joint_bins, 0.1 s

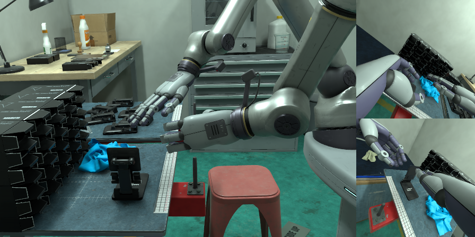R joints -13 26 118 -19 1 -3, 534 -124 910, 6 13 -99, 87 48 11, 33, tips 61 114 81, 33 159 105, 6 170 111, -22 161 106. L joints -19 33 134 -8 -49 64, 536 7 956, 28 -90 -34, -94 -32 8, 40, tips 17 -23 137, 25 -80 138, 5 -80 138, -14 -80 134. Camera 646 730 1225, -14 -94 -32, -99 16 -4

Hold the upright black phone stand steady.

129 131 131 138 120 115 81 128 128 128 128 128 128 128 128 128 128 128 128 131 136 129 135 111 129 96 128 128 128 128 128 128 128 128 128 128 128 128
